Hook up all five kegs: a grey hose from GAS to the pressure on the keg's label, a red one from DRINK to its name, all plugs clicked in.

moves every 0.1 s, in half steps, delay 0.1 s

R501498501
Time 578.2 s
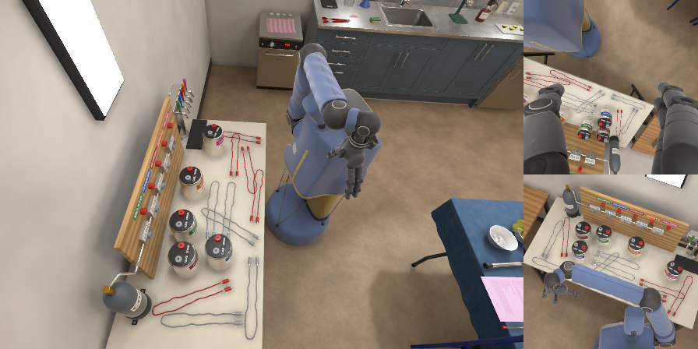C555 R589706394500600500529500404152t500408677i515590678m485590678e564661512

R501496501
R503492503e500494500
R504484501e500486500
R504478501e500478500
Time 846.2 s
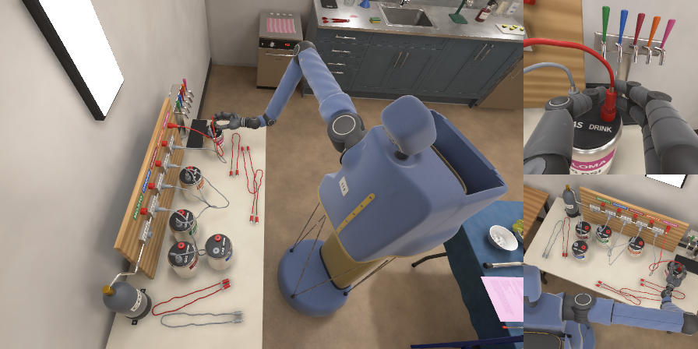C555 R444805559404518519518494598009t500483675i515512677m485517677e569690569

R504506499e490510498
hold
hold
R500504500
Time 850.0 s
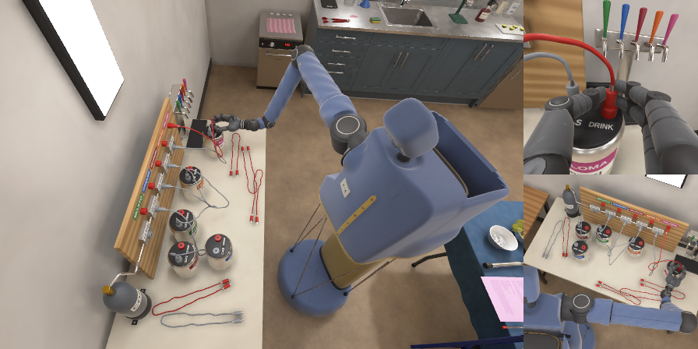C555 R443808558403517519518494598008t500484675i515511677m485517677e566695569

hold
Re503518500
hold
hold
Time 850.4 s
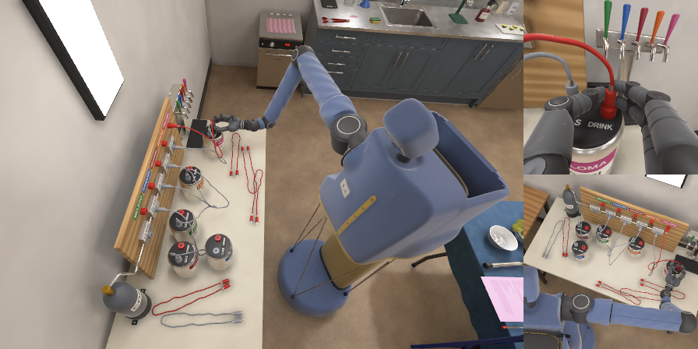C555 R442808558403517519518494598008t500483675i515510677m485516677e567695569

hold
hold
hold
hold
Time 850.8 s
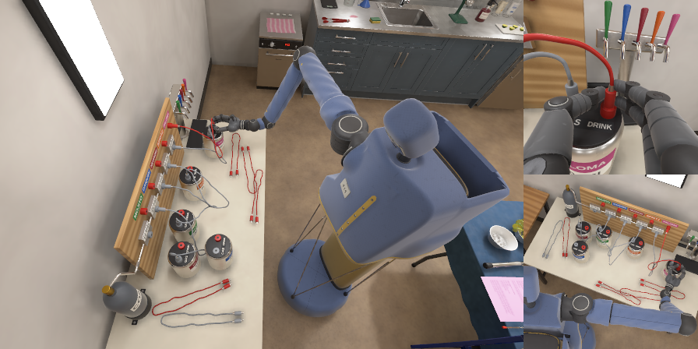C555 R442808558403517518518495598008t500482675i515510677m485515677e569697569

hold
R511532509
R511536509
hold
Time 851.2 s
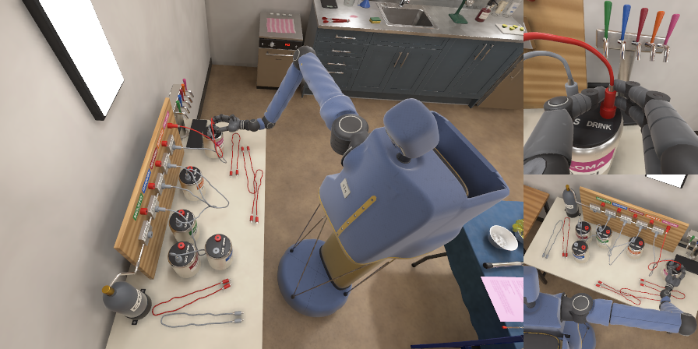C555 R442808557403517518518495598008t500482675i515510677m485515677e569697569

hold
R510536510
hold
hold
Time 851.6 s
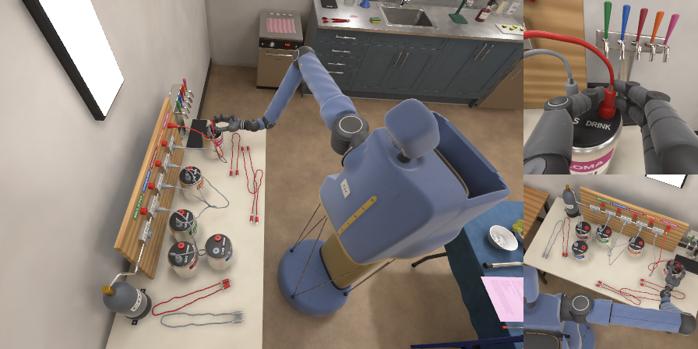C555 R442808558403516519518495598008t500482675i515510677m485514677e568697569

hold
hold
hold
hold
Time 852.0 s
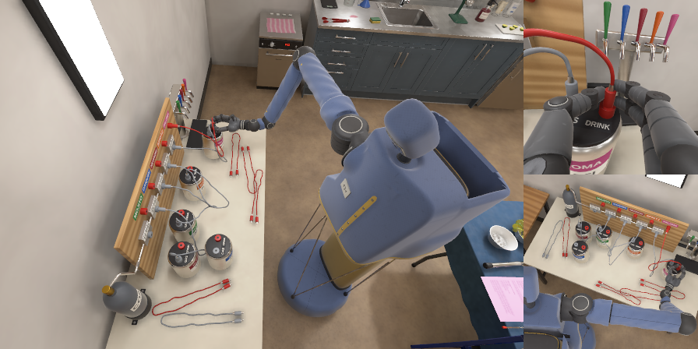C555 R442808558403516519518495598008t500482675i515510677m485514677e568697569

hold
hold
hold
hold
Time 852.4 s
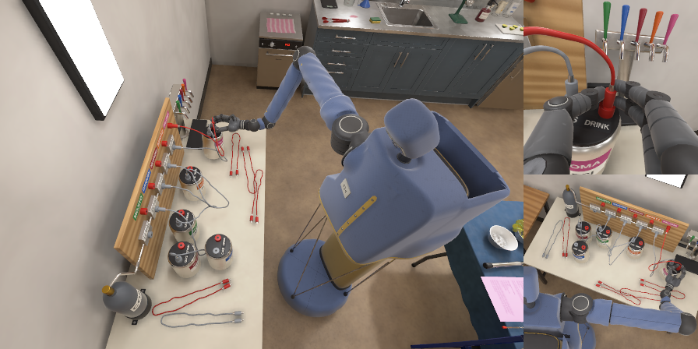C555 R442808558403516519518496598008t500482675i515510677m485514676e568697569

hold
hold
R506516500501500496500
R503498497501500499500
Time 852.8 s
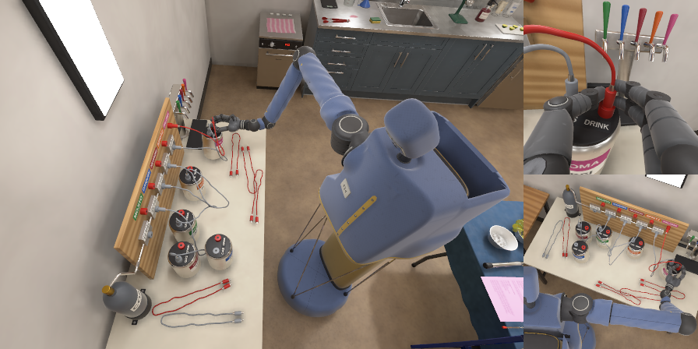C555 R443808558403516519518496598008t500482675i515511677m485514676e568697569

R501496499
R501496499
hold
hold
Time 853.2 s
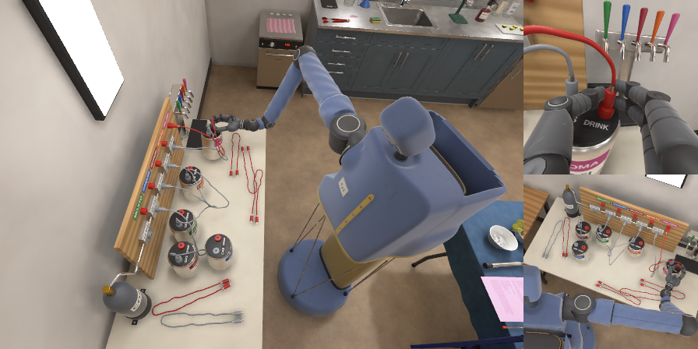C555 R442808558403517519518496598008t500482675i515510677m485514676e571696570

R507496502501500501500
hold
hold
hold
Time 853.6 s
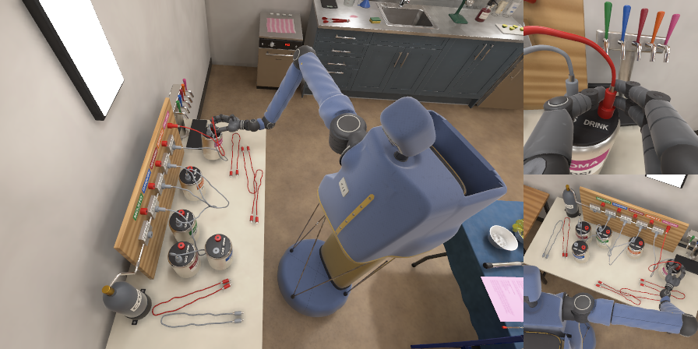C555 R442807557403517518518496598008t500482675i515510677m485514676e570696569

Rt500530485i500479490m500480491
Rt500519491i500490494m500489495
Rt500502498i500506499m500503500
Rt500492501i500514501m500511502
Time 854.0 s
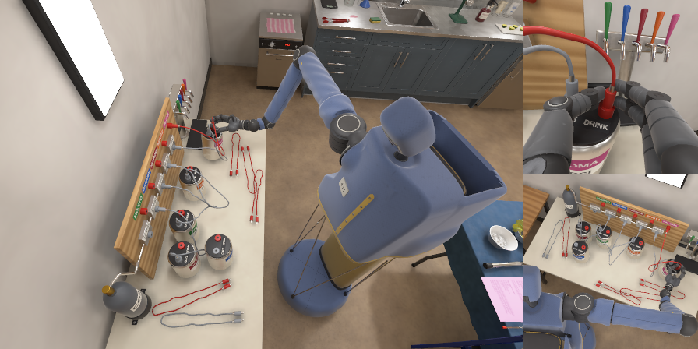C555 R442807557403517519518496598008t500482675i515511677m485514676e570696569

Rt500491502i500516502m500513502
Rt500494501i500511502
Rm500504500
Rt500507498i500501500
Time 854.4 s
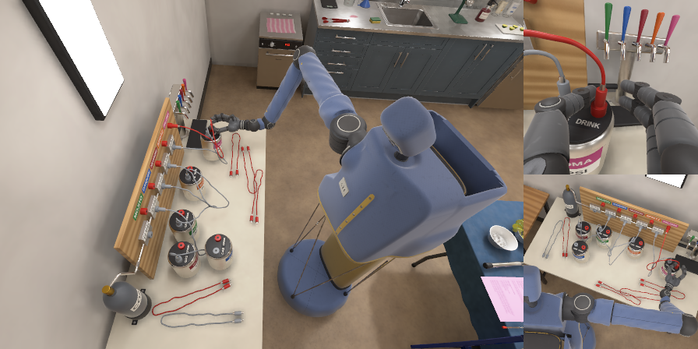C555 R442807557403516518518495598039t500464678i515526678m485526678e570696569

Rt500510498
Rt500512497
Rt500513497
Rt500514497
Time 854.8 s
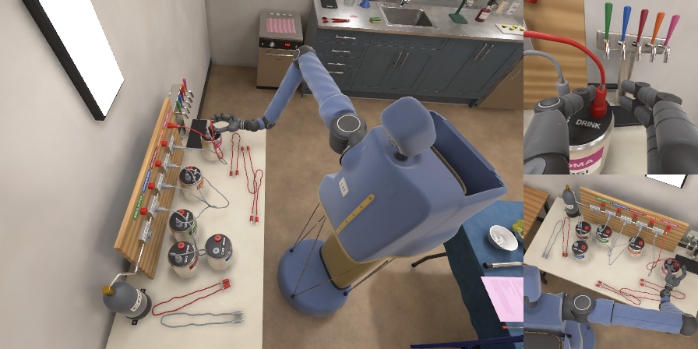C555 R442807557403516518518495598039t500465678i515526678m485526678e570696569

R504498504500500500500t500514497
Rt500513496
Rt500513496
hold
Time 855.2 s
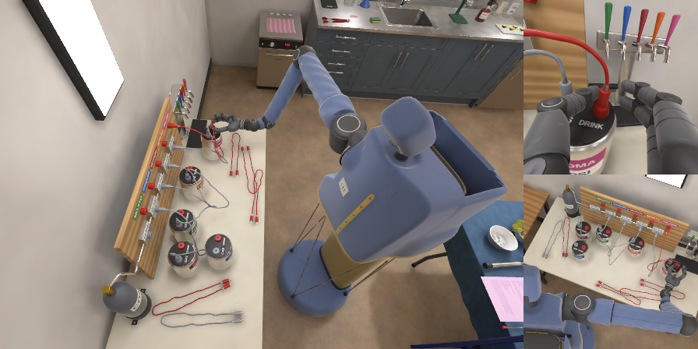C555 R442807557403516518517496598032t500471677i515526678m485526678e570696569

Rt500511497
hold
hold
hold
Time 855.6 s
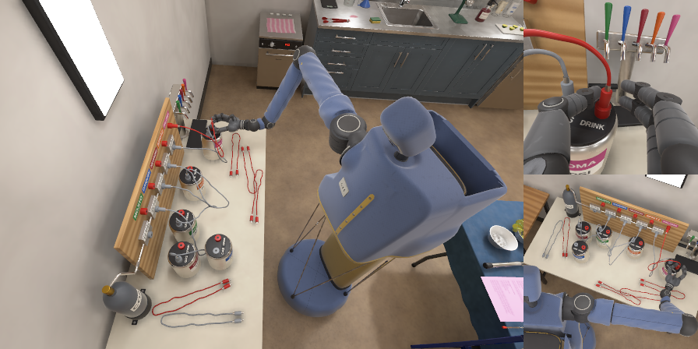C555 R442807557403516518518496598030t500474676i515526678m485526678e570696569

hold
hold
R507498499497502511500
R509498497497502514500t500508498
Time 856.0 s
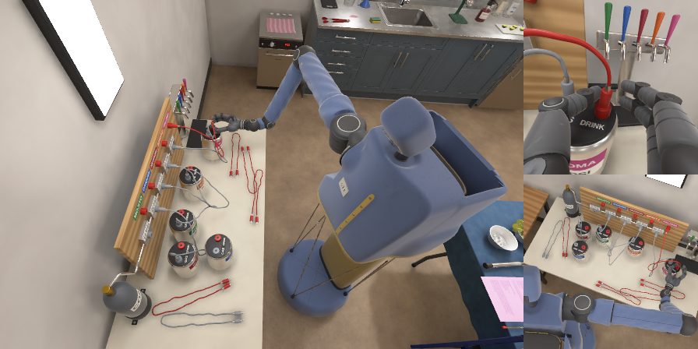C555 R442807557403516518518496598030t500474676i515526678m485526678e570696569

hold
hold
hold
hold
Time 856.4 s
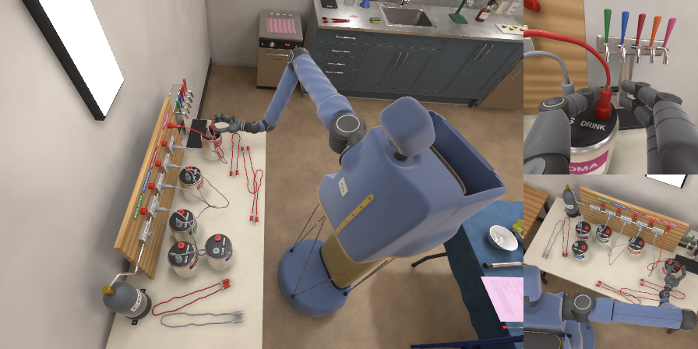C555 R442807556402511518518498598030t500474677i515526678m485526678e563698568

Rt500507498
hold
hold
Rt500503499i500495500m500496500
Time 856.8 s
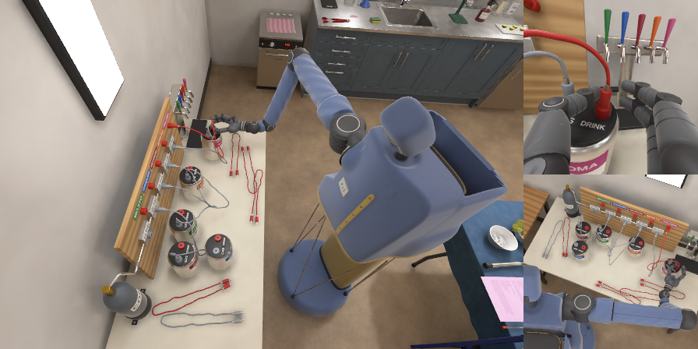C555 R442807556402511518518498598030t500473677i515526678m485526678e563698568

Rt500501500
Rt500501500i500495500m500496500
Rt500503499i500494500m500495500
Rt500505498i500495500
